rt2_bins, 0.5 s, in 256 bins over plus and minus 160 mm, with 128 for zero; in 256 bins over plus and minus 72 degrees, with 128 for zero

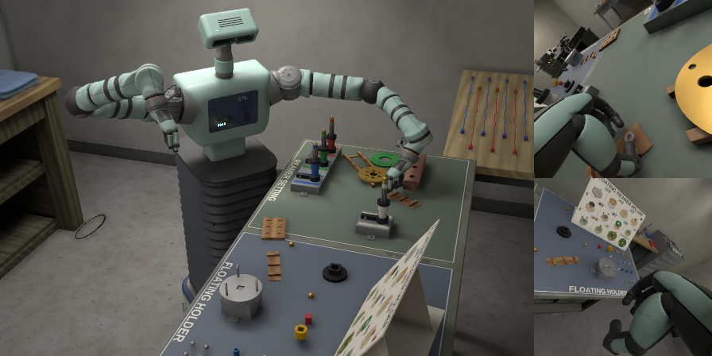R 456 -333 1208, 0 0 -100, 100 0 0, 14, tips 14 21 91, 14 58 92, 5 36 62. L 538 373 911, 0 0 -100, -23 97 0, 13, tips 14 -21 90, 14 -57 91, 5 -36 62. Base. Camera 1933 -743 1952, -79 37 -49, 44 90 -3

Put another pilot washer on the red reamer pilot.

0 128 128 128 128 128 128 209 128 128 128 128 128 128 128 128 128 128 128 123 128 128 128 217 128 126 128 128 130 128 128 128 128 128 128 128
